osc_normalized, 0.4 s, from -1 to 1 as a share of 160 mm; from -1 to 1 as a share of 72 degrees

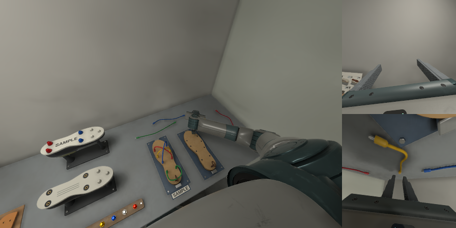R 632 -506 862, 62 -55 -55, 68 73 3, 26. L 430 511 1355, 99 -9 -7, -7 -96 28, 128. Base. Head -27 49. Camera 122 -35 1602, 59 -30 -75, -45 -89 0

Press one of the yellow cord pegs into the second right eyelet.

[0.056, -0.045, -0.134, -0.006, -0.012, 0.021, 0.59, 0.000, 0.000, 0.000, 0.000, 0.000, 0.000, -1.00, 0.000, 0.000, 0.000, 0.000, 0.000]
